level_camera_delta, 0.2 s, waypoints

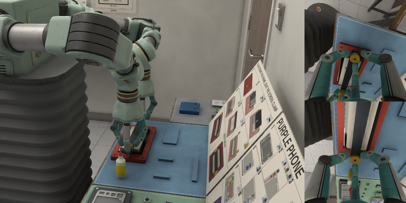R -64 529 892, 0 100 0, 85 0 -53, 32, tips 0 -24 146, 20 12 146, -21 12 146. L -30 530 1081, 0 100 0, 81 0 59, 33, tips 0 24 147, 21 -12 146, -21 -12 146. Base. Camera 583, 1 40 92, 100 -2 0

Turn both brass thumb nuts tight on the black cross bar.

R500500500500420500501t500500500i500500500m500500500 L500500499501420500501t500501500i501500501m500500500 B500500500
